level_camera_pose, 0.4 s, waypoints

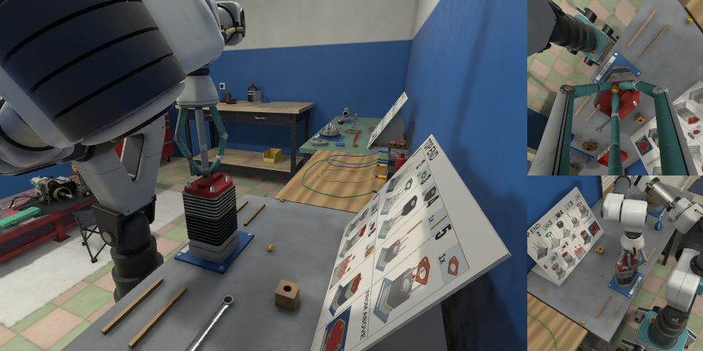R -134 206 562, 1 100 0, 96 0 -27, 18, tips 0 -16 200, 13 7 199, -13 8 200. Camera 392, -1 36 93, 100 2 0
R466552391501600500596500473018t500500500i500500500m500500500

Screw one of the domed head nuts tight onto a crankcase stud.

R466552391500600500597499474012t500506500i497498501m505497500
